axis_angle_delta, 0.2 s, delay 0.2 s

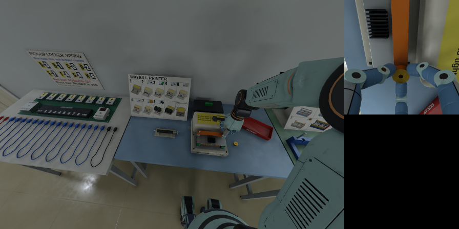R 400 -48 130, 0 0 -100, 86 -52 0, 19, tips 0 -18 146, 15 9 147, -16 9 146. Base. Camera 50 217 692, 63 6 -78, 9 -100 0

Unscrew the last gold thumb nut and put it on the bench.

position: 0.0 -0.1 0.0; rotation: 0.00 0.00 1.00 55.3; gripper: 0.5; thumb: 0.0 1.1 -0.5; index: -1.3 -0.9 -0.7; middle: 1.3 -0.7 -0.6
base: 0.0 0.0 0.0
